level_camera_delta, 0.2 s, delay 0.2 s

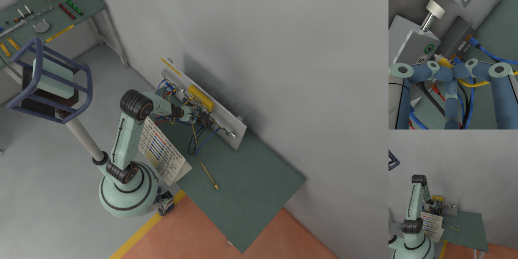R -27 1318 719, 53 78 32, -48 59 -65, 2, tips 0 -9 129, 8 2 133, -9 1 133. Base. Camera 2278, -2 90 43, 100 2 0

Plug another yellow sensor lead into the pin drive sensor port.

R506499505500500500498t500503499i487496490m514496490 B500500500
